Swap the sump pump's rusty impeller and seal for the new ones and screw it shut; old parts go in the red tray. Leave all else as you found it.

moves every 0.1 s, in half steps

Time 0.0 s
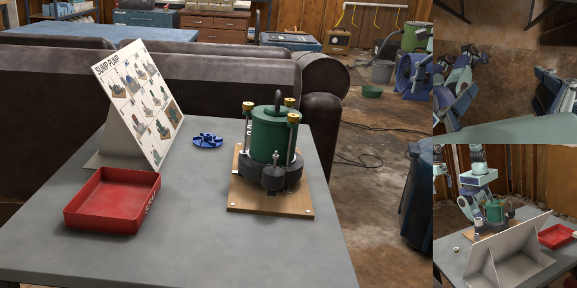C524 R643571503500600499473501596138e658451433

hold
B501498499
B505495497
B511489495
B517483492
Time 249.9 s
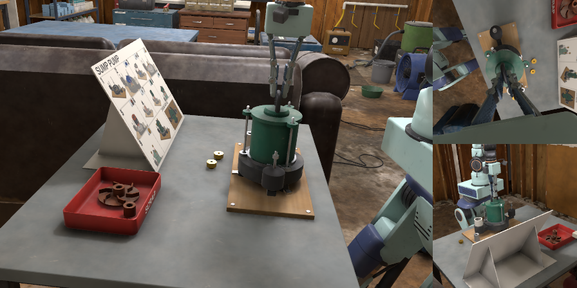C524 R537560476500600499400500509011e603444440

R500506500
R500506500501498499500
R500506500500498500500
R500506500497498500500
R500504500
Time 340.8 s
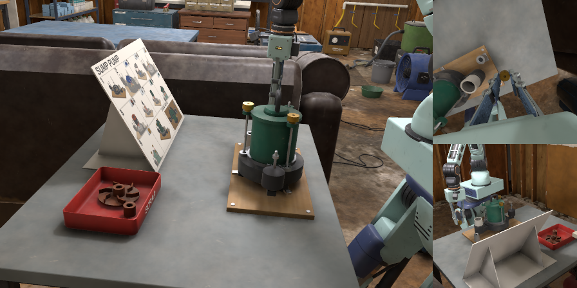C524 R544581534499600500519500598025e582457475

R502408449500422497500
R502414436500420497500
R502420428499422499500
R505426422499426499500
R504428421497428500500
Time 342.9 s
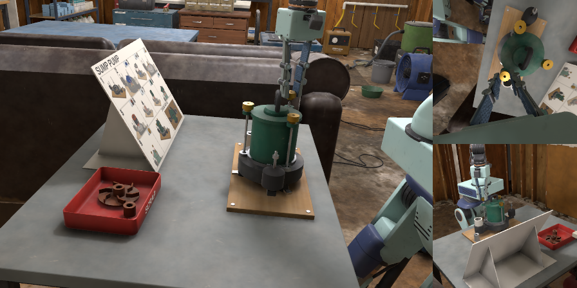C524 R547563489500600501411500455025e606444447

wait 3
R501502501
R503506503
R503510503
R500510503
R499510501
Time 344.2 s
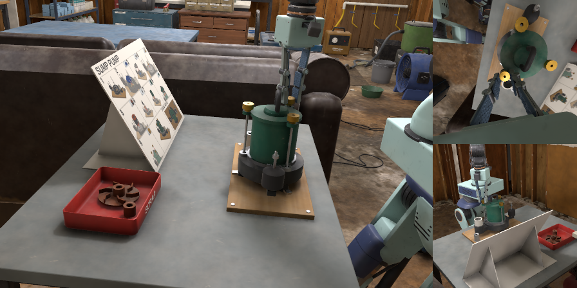C524 R547567490500600500411500455025e605444449

hold
hold
hold
R501492501
R501484501
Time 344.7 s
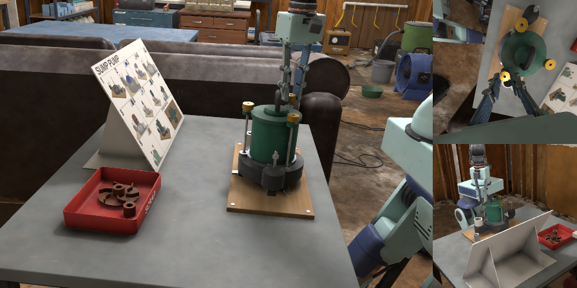C524 R547565490500600500411500455025e606444448

R501486499
hold
hold
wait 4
R500502500
R500506500
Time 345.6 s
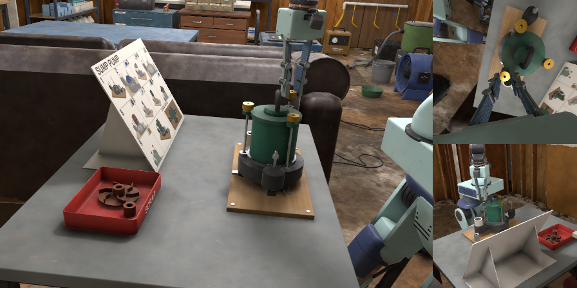C524 R547563490500600501411500455025e606444448

R500510500
R499510501
R499510501
R500512500
R503512500
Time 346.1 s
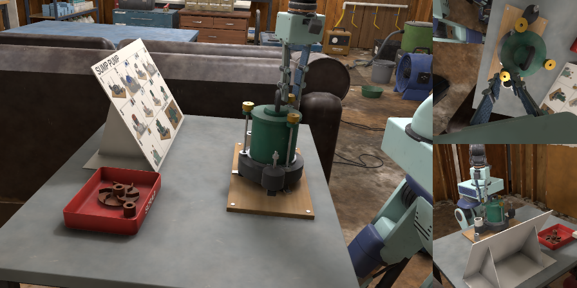C524 R547566490500600500411500455025e605444449

R501496501
hold
hold
hold
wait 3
R503504500
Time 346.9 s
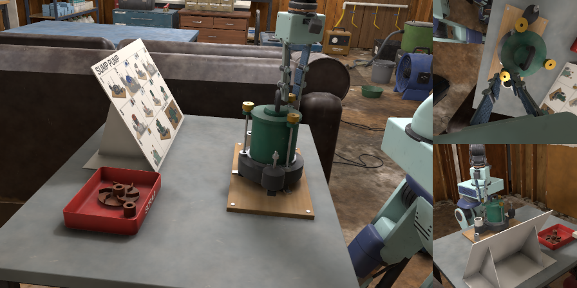C524 R547565490500600500411500455025e605444448

hold
R501506501
R501506501499500499500
hold
R504506502
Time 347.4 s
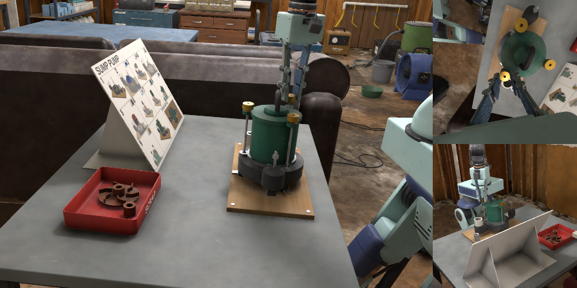C524 R547565490499600500411499455025e605444449

hold
R503506500
R501506499
hold
hold
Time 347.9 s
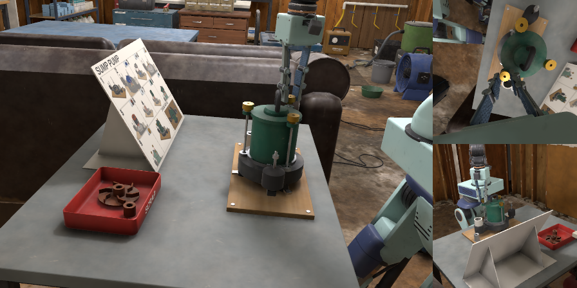C524 R547566490500600500411500455025e605444449

R500502500
R500504500
R500506500
R500508500
R500508500
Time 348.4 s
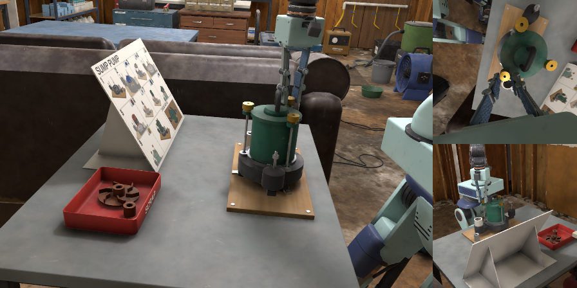C524 R547567490500600500411500455025e604444449

R501510501
R500512500500500500500
R500510500
hold
R500508500
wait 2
R499500501
hold
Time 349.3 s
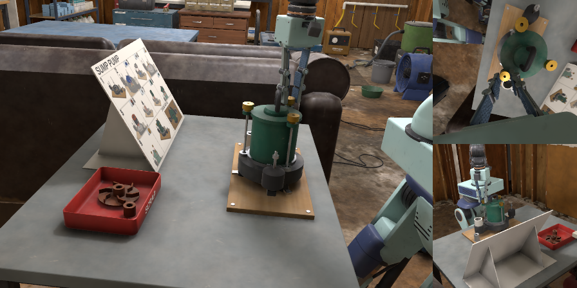C524 R547567490500600500411500455025e604444449

hold
hold
hold
R499500501500550500500
R500500503500598500500
R500500503499618501500
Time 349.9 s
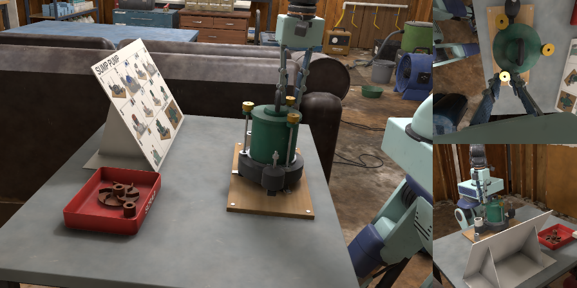C524 R547567490500600500400500498025e604444449

R500500503499620501500
R500500503499620501500
R500500503499620501500
R498500504500620500500
R500500506500622500500
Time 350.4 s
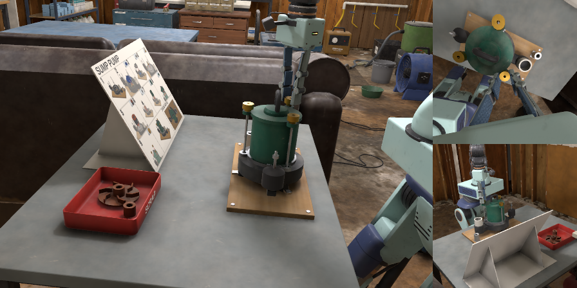C524 R547567490500600500454500589025e604444449

R500500506499622501500
R501500504499620501500
R501500504500620500500
R501500504500618500500
R501500504499622501500
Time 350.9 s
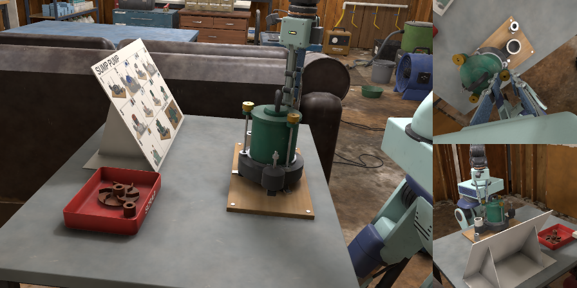C524 R547567489500600500559500581025e604444448

R503500506499622501500
R503500506499620501500
R503500506499620501500
R503500503499622501500
R503500503500620500500
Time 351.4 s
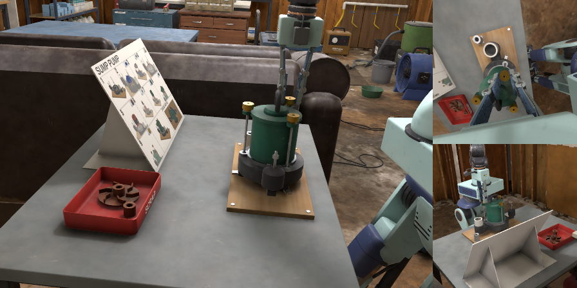C524 R547567489500600499599500483025e603444448

R503500503500618500500
R503500503500622500500
R503500503500620500500
R503500503500620500500
R503500503500622500500
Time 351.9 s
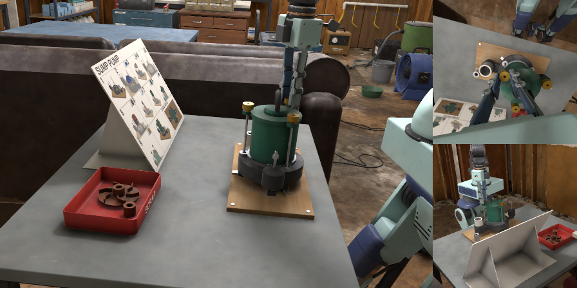C524 R546567489500600500528500404025e603444448

R501502501499612501510
R503502500499570501509
R503500500500528500500
hold
R500500500500492500500
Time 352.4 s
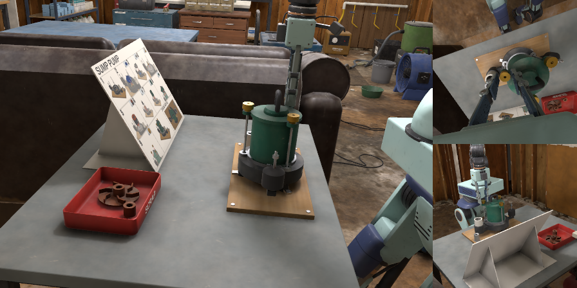C524 R547567490500600500487500401034e603444447

R500500500500450500500
R500500500501406499500
R500500500501386499500
R500500500500382500500
R500500500500380500500
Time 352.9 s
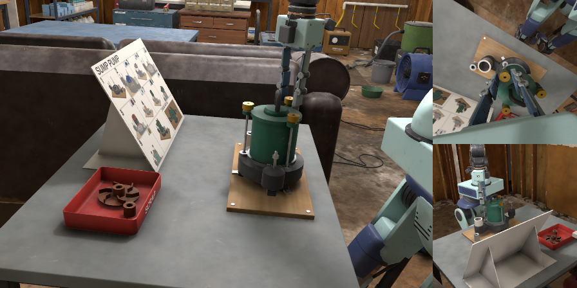C524 R547567490500600500570500429034e603444448

R500500500500382500500
R500500500500382500500
R499500501501380499500
R500500500503380500500
R500500500500382500500
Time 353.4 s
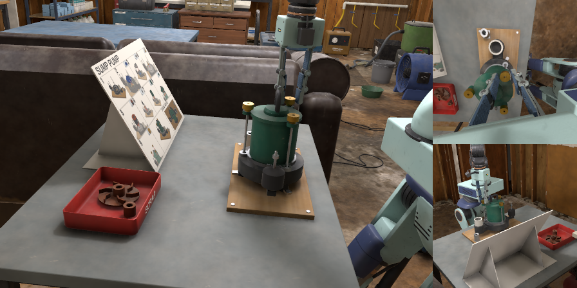C524 R547567490500600500595500531034e603444448

R501500501500382500500
R499502501500382500500
R500500500501382499500
R500500500501382499500
R500500500501380501500
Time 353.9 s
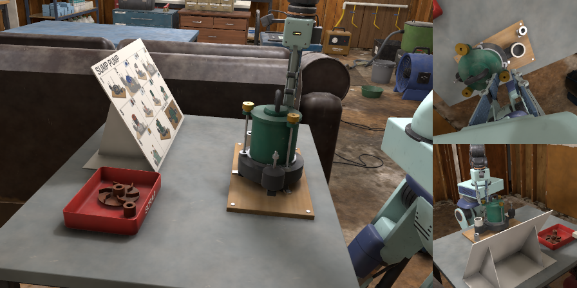C524 R547567490500600500516500599034e603444448

R500500500500380500500
R501500501501382499500
R500500500501382499500
R500500500500382500500
R500500500501382501500
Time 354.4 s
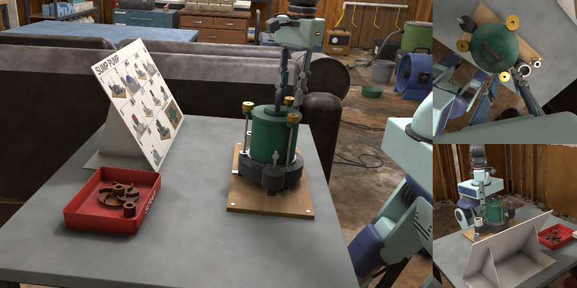C524 R547567490500600499418500558034e603444449

R500500500503380500500
R500500500501382499500
R501500501501380499500
R501500501500390500480
R501500499500432500500
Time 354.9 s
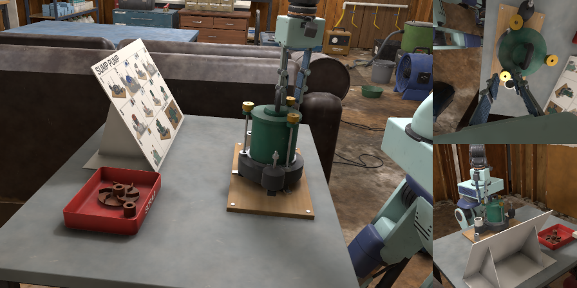C524 R547567490500600500409500459029e604444449

R500500500500476500500
R503500500500496500500
hold
hold
R501500501500508500500
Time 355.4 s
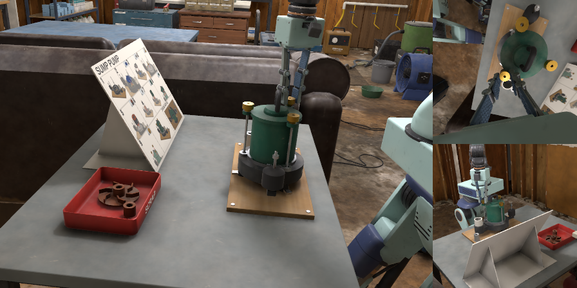C524 R547567490499600500411499455025e604444449

R501500501500550500500
R501500501500594500500
R501500501500614500500
R500500500499618501500
R500500500499620501500
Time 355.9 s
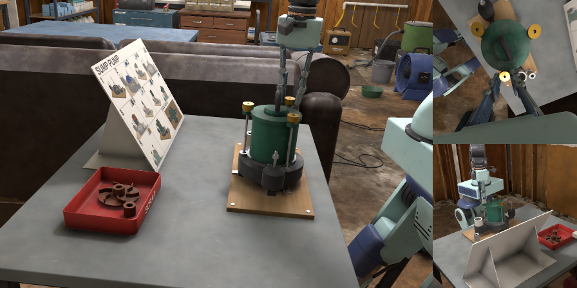C524 R547567490500600500409500542025e604444449

R500500500499620501500
R499500501499618501500
R499500501499620501500
R499500501499618501500
R499500501499620501500
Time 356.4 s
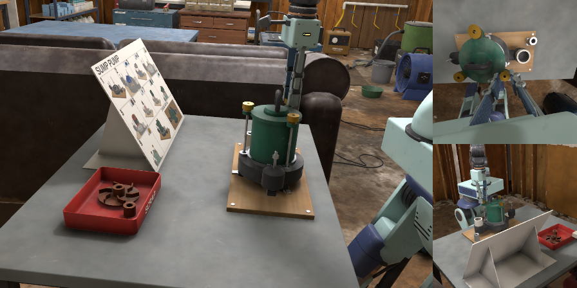C524 R547567490500600500497500600025e604444448

R497500503499618501500
R498500504499620501500
R498500504499620501500
R498500504499620501500
R498500504499618501500
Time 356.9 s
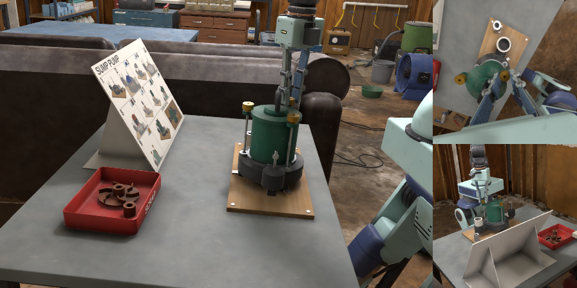C524 R547567489500600500588500547025e603444448

R500500506500618503500
R500500506501620501500
R500500506501620501500
R501500504501618501500
R501500504500618500500
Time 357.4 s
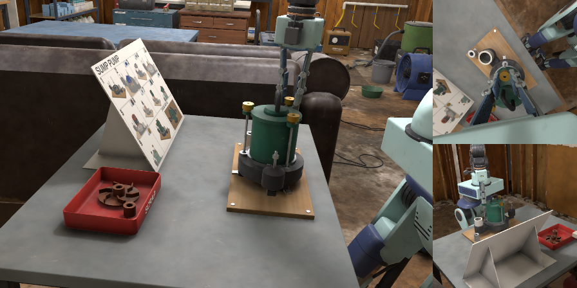C524 R547568489500600500582500443025e603444448

R503500506500620500500
R503500506500620500500
R504502504500618500500
R503502503500610500510
R503500503500568500508
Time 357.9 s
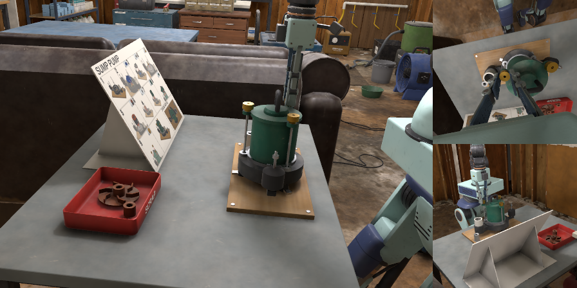C524 R546568490500600500491500400025e602444447

R503500503500526500500
hold
hold
hold
hold
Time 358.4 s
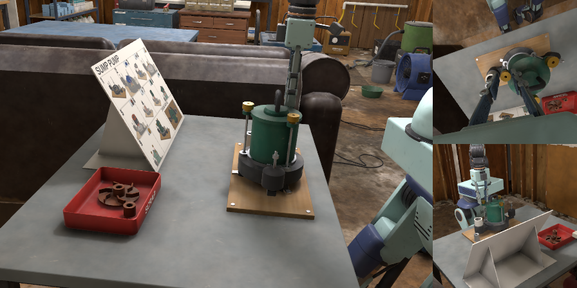C524 R547568490500600500486500401033e602444447

hold
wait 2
R500500500500450500500
R500500500500402500500
R500500500501384499500
R500500500501382499500
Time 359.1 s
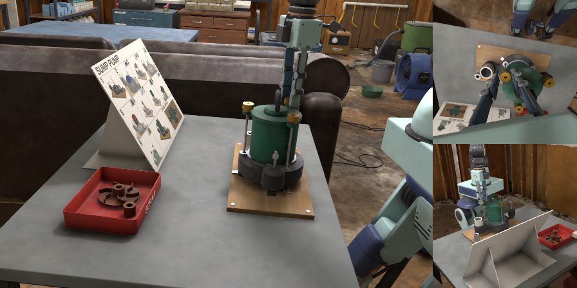C524 R547568490500600500543500410033e602444447

R500500500500384500500
R500500500500382500500
R500500500500382500500
R500500500500380500500
R500502500500380500500
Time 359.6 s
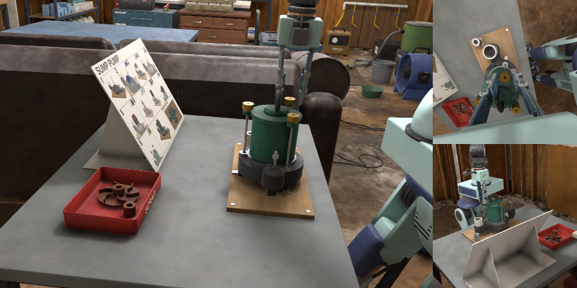C524 R547568490500600500600500498033e602444448

R500502500503384500500
R500500500503382500500
R500498500500380500500
R500500500500382500500
R500500500501384499500
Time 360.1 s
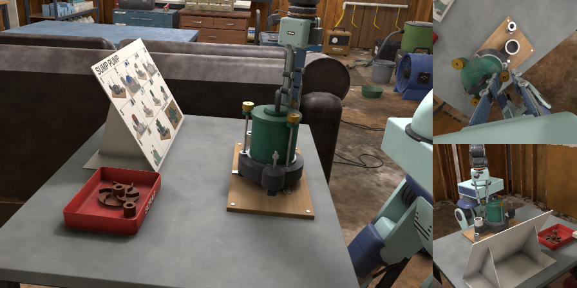C524 R547568490499600500546501589033e603444448

R500500500501384499500
R500500500501382499500
R500500500501380499500
R500500500500380500500
R500500500500382500500
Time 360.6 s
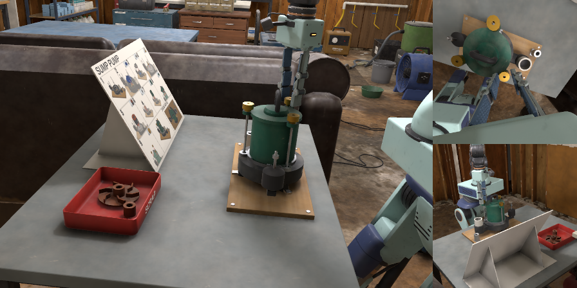C524 R547568490500600500442500581033e603444449

R500500500500382500500
R500500500503382500500
R500500500503382500500
R500500500501384499500
R500500500500388500481
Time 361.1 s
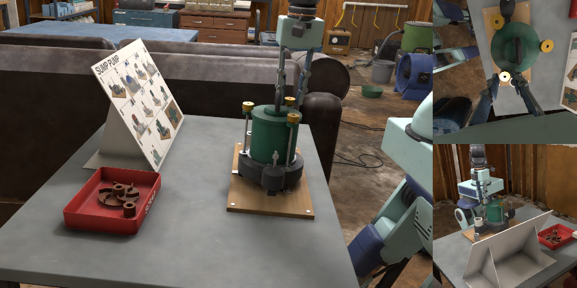C524 R547568490500600500401500485033e603444449

R500500500500428500500
hold
hold
hold
hold
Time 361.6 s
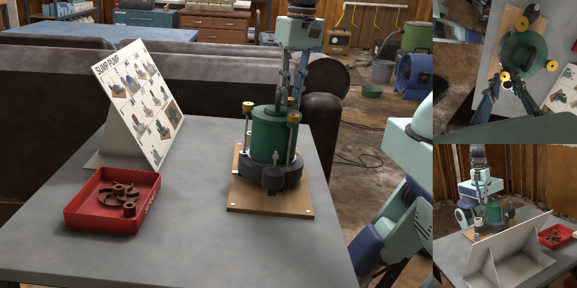C524 R547568490499600500411500455025e603444449

R503500500500508500500
R503500500500548500500
R503500500500594500500
R503500500499616501500
R500500500499620501500
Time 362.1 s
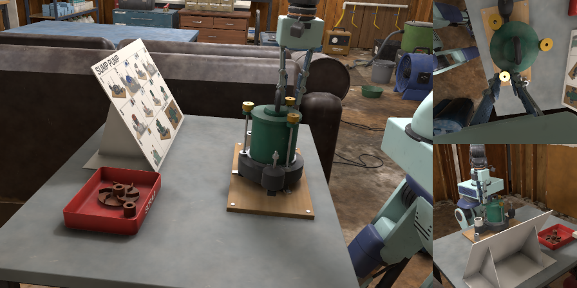C524 R547568490500600500401500510025e603444449

R500500500499620501500
R500500500499618501500
R499500501499618501500
R499500501499620501500
R499500501499620501500
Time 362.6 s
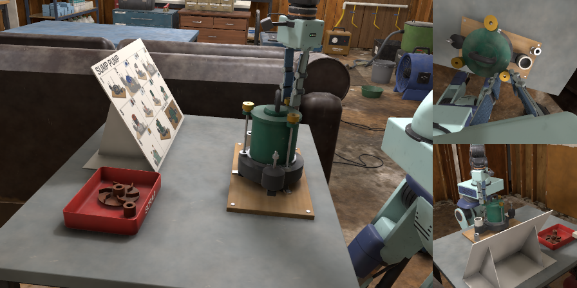C524 R547568490500600500465500594025e603444448

R499500501499618501500
R497500503499620501500
R497500503499618501500
R498500504499620501500
R498500504500618503500e503500506
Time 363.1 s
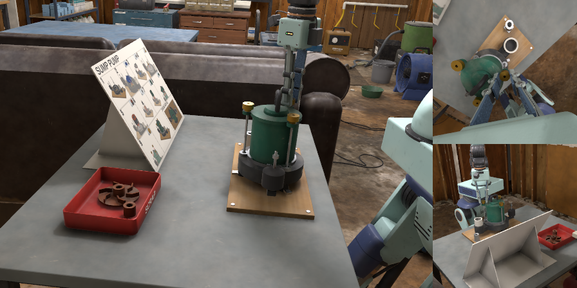C524 R547568489501600500569500573025e602444448

R498500504500616503500
R500500506500618503500
R500500506500620503500
R500500506500618503500
R501500507500618503500
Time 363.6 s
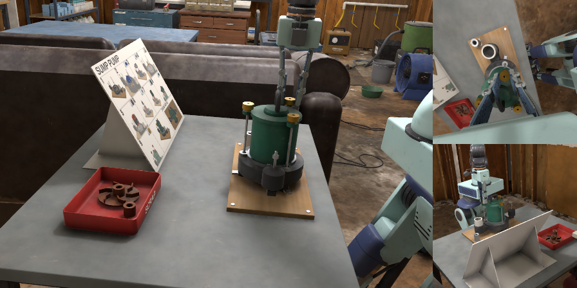C524 R547568489500600499596500472025e602444448

R503500506501620501500
R503500506501618501500
R503502506500618500500
R504502504500618500500
R504502504500610500510
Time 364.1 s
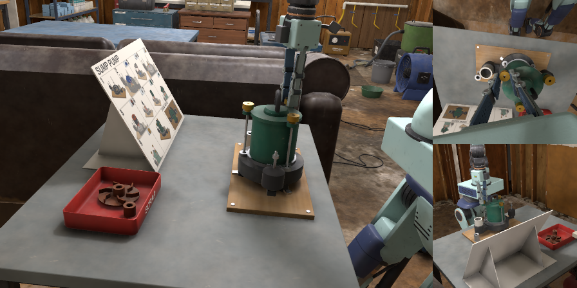C524 R546568489500600500518500402025e602444448

R504502504500570500509
R503500503500524500500
R500500500500504500500
R499500499500492500500
R500500500500450500500
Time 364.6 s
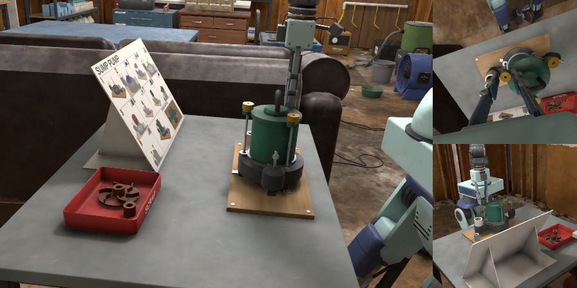C524 R547568490500600500488500401034e602444448

R500500500501406499500
R500500500501386499500
R500500500500382500500
R500500500500382500500
R500500500500382500500
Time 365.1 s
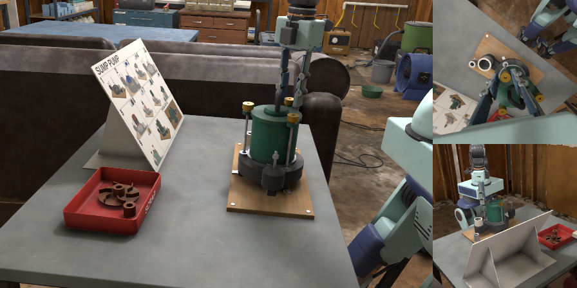C524 R547568490500600500577500436034e602444448

R500500500501382499500
R500500500503380500500
R500500500500382500500
R500500500500380500500
R500500500500382500500
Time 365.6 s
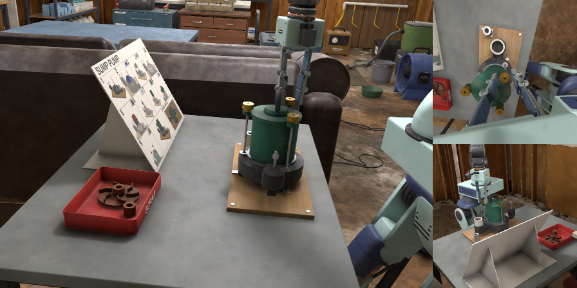C524 R547568490500600500591500541034e603444449

R501500499501382499500
R500500500501380499500
R500500500501380499500
R500500500500382500500
R500500500500382500500
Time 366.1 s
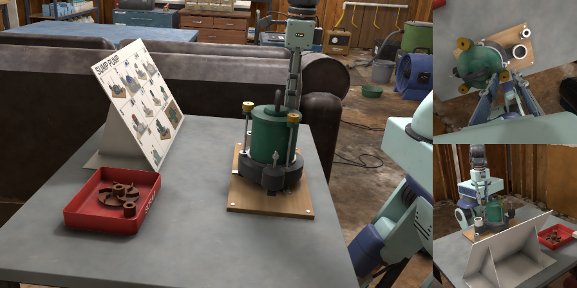C524 R547568490500600500505500600034e603444449

R500500500500380500500
R500500500503382500500
R500500500503382500500
R500500500501382499500
R499500501501384499500
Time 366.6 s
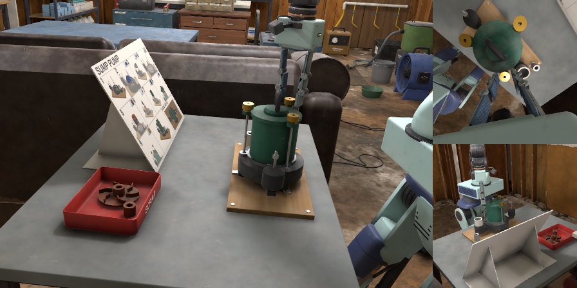C524 R547568490500600500412500548034e603444449

R500500500500382500500
R500500500500382500500
R501500501500390500480
R500500500501430499500
hold
